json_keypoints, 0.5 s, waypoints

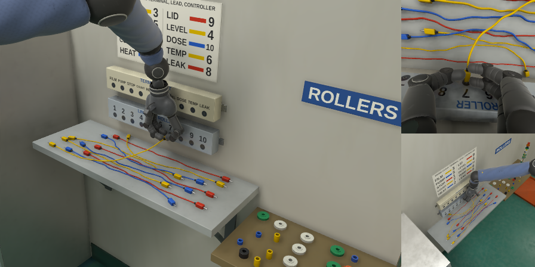R 965 -192 92, 17 4 -98, -19 98 1, 5, tips 0 -17 159, 15 8 161, -15 13 158. Base. Camera 163 -1105 697, 66 61 -43, 70 -72 5
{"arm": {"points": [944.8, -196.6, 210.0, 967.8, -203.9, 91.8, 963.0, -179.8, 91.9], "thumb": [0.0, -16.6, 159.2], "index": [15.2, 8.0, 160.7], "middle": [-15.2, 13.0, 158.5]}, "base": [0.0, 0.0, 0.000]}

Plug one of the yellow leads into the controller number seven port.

{"arm": {"points": [959.3, -194.8, 210.3, 981.8, -199.9, 92.1, 978.0, -180.3, 92.2], "thumb": [0.0, -2.6, 150.2], "index": [15.2, -3.3, 154.1], "middle": [-15.2, 4.4, 154.7]}, "base": [0.0, 0.2, 0.000]}
